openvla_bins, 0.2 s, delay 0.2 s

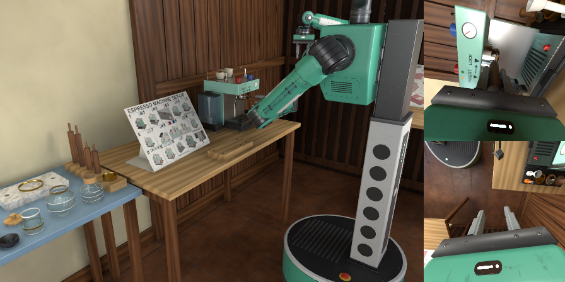R 519 -487 1890, 1 93 36, -91 -14 39, 43. L 264 -241 1896, -79 -20 58, 3 93 36, 24. Base. Camera 628, -2 -94 -35

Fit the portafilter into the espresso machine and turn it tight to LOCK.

128 128 128 128 128 128 101 128 129 128 126 128 128 90 128 128 128
